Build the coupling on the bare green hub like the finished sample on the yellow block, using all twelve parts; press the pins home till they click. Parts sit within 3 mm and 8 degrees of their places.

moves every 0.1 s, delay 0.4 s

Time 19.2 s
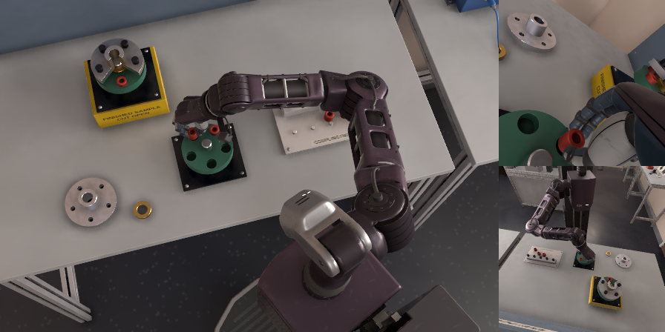C568 R469812396499600496401499516015t513525604i520553605m506552605r492536547l482535542e558780400

R500507499
R499505498
hold
hold
hold
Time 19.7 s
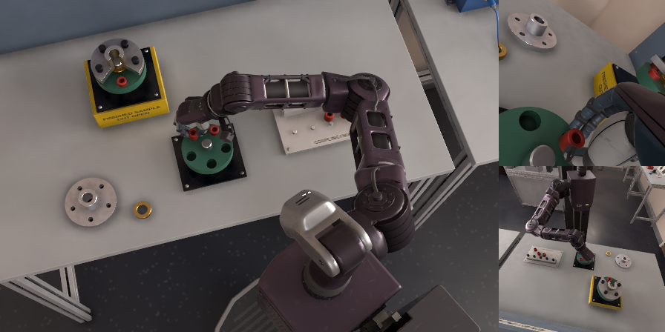C568 R469815396498600495401499516015t513525604i520553605m506552605r492536547l482535542e559782399

hold
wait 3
R500498499t500506499i500497499m500498500
Rt501500500i500499500m500499500
Rt500498500i500502500m500502500
R500498498t500496500i500504500m500504500
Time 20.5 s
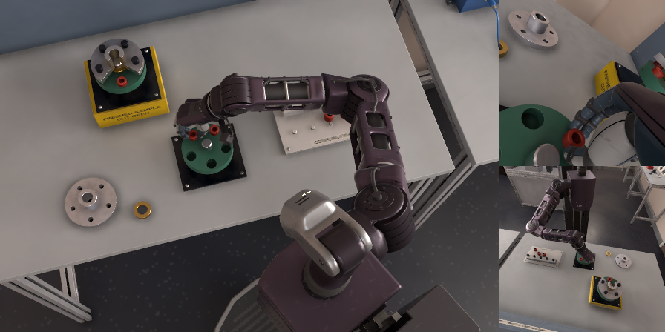C568 R469816396498600495401499516015t513525604i520553605m506552605r492536547l482535542e559782399

R500497498t500494500i500508500m500508500r500500501l500500501
R500495499r500497503l500498504
R502487499t500497500i500504500r500498505l500499503
R507479500r500499503l501498505
R524482503500504500500r500500502
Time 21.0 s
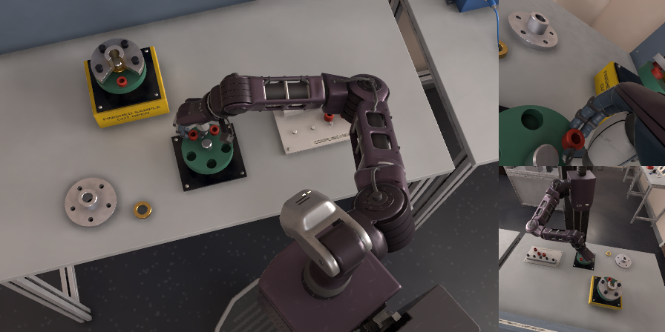C568 R469815396498600495401499516021t512522604i520556606m506555605r492536547l482535543e559782399

R543491506500508499500r500500502l501499503
R554497507501510499500
R556499507501511499500r500500502l500500501
R555500506500511499500r500500502l500500501
R554500506500511499500
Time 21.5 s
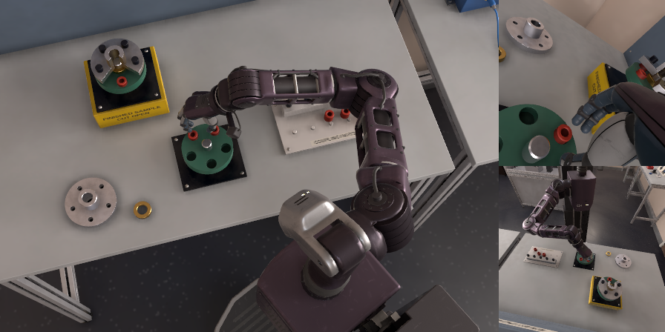C568 R478809398498600495402499522031t512518604i520561606m506561605r492534552l482533548e568778400

R555500507500511499500r500500502
R556500508501510499500
R556500508501510499500
R555499507500511499500
R555499507500511499500
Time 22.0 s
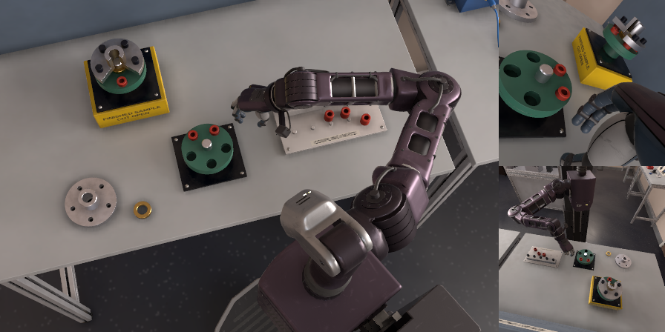C568 R507808402498600497408499540031t512518604i520561606m506561605r492534555l482532550e596768393

R555500508500511499500e532454463
R555500508501511499500
R555500508501511499500
R555502508501511499500
R552506508500511499500
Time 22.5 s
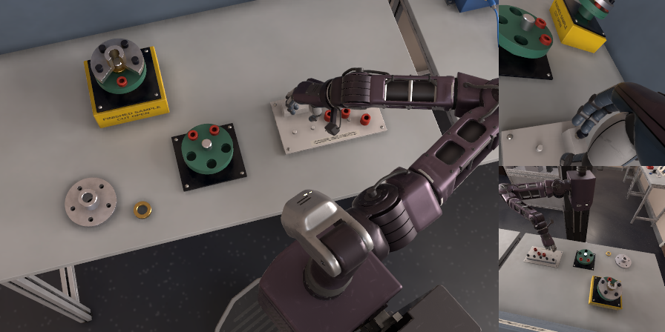C568 R533808406499600498416500555031t512518604i520561606m506561605r492534556l482532550e615750380

R545515507500510499500
R535525505500509499500
R520527503500506499500
R508523501500504499500
R501513500
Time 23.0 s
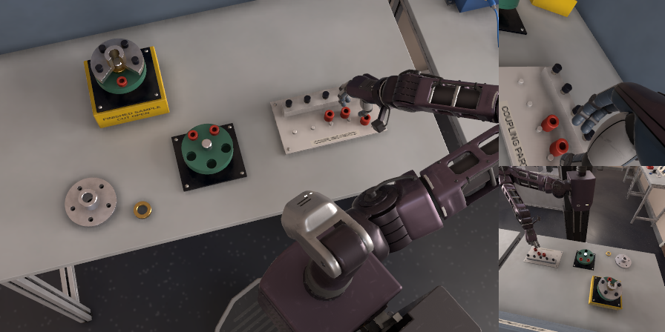C568 R564811410499600500430500571031t512518604i520561606m506561605r492534556l482532550e624730361

hold
hold
hold
hold
hold
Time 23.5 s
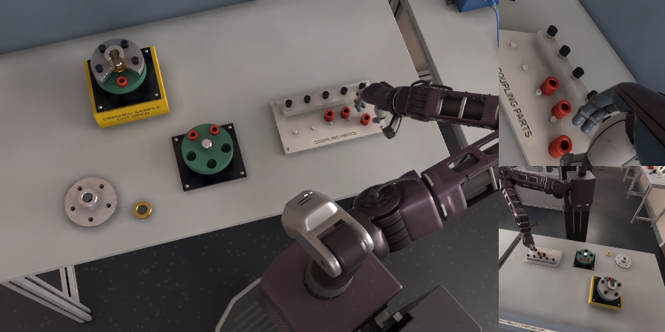C568 R569820411500600500435500576031t512518604i520561606m506561605r492534556l482532550e626735361

R498501500
hold
R499500500
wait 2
R499506500
R499513501t500506500i499494500m500494500
R499516501t500510500m500490500
R498514500t500505500i500494500m500495500
